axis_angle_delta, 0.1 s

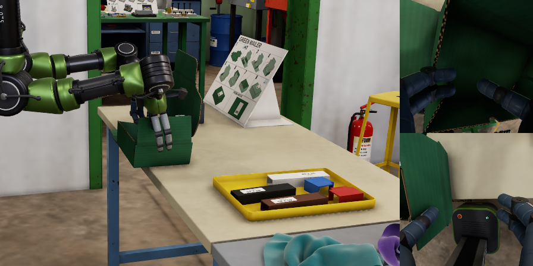R 445 -185 915, 21 30 -93, 1 -95 -30, 80, tips 0 -47 145, 12 51 147, -12 49 147. L 485 99 867, 10 -33 -94, 15 -93 34, 26, tips 0 22 129, 12 -21 130, -12 -20 131. Base. Camera -15 -1802 1384, 32 91 -26, 94 -33 3

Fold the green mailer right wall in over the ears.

right position: 2.3 3.3 -0.4; rotation: 0.48 -0.83 0.29 6.8; gripper: 5.8; thumb: 0.0 1.3 -1.3; index: 0.0 -1.1 -0.6; middle: 0.0 -1.2 -0.9
left position: -0.4 0.0 -1.2; rotation: -0.94 0.28 -0.17 1.2; gripper: 3.7; thumb: 0.0 0.0 0.0; index: 0.0 -0.2 0.2; middle: 0.0 -2.1 0.6
base: 0.0 0.0 0.0
